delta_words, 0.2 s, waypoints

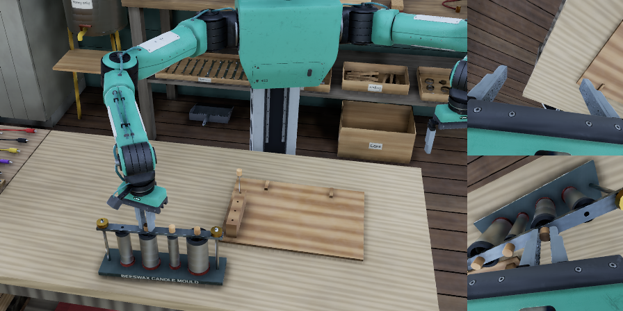R -225 986 1061, 1 100 2, -92 0 38, 15. L 566 875 1234, 0 100 0, -100 0 -8, 110. Camera 1923, 0 59 81, 100 1 0

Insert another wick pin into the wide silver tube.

R down 1 near 1 tipaway 0 close 15 L right 0
